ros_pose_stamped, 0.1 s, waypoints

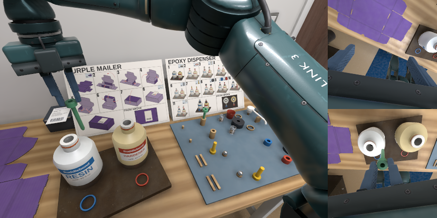R 452 85 309, -1 0 -100, 21 -98 -1, 23. L 412 442 423, 0 0 -100, 16 -99 0, 110. Base. Head -19 36. Camera 112 -28 489, 76 -26 -59, -32 -95 0
right_pose: {position: {x: 0.4516, y: 0.0852, z: 0.3092}, orientation: {x: -0.994, y: -0.106, z: 0.004, w: 0.002}}
right_gripper: {position: 0.0226}
left_pose: {position: {x: 0.4118, y: 0.4424, z: 0.4229}, orientation: {x: -0.997, y: -0.082, z: 0.002, w: 0.001}}
left_gripper: {position: 0.1100}
base: {forward: 0.0000, left: 0.0000, turn_left: 0.000}
head: {pan: -0.328, tilt: 0.637}

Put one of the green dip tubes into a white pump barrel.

right_pose: {position: {x: 0.4511, y: 0.1181, z: 0.3052}, orientation: {x: -0.997, y: -0.083, z: 0.001, w: 0.003}}
right_gripper: {position: 0.0148}
left_pose: {position: {x: 0.4123, y: 0.4423, z: 0.4231}, orientation: {x: -0.997, y: -0.081, z: 0.002, w: -0.002}}
base: {forward: 0.0002, left: -0.0003, turn_left: -0.001}
head: {pan: -0.326, tilt: 0.636}
